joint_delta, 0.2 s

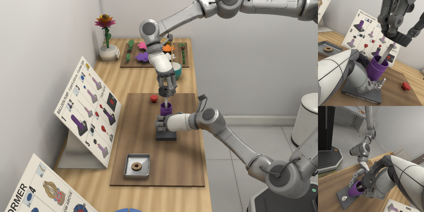R joints 95 21 -122 37 -8 79 69, 699 9 222, 0 0 -100, -55 83 0, 49, tips 13 18 134, 25 82 135, 7 84 135, -12 46 60. L joints 30 26 -56 92 -19 -42 138, 701 9 81, 43 -75 -50, -87 -49 -1, 39, tips 14 -22 134, 25 -76 136, 7 -79 135, -11 -77 131. Torso joints 722. Base. Camera 569 1084 906, 12 -81 -58, -99 -14 -2

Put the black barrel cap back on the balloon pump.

R494501501504497493497485t502522496i499491499m499489497r500500500 L498498500493499504501485t501466489i498520495m499511496r500505499 B500500500
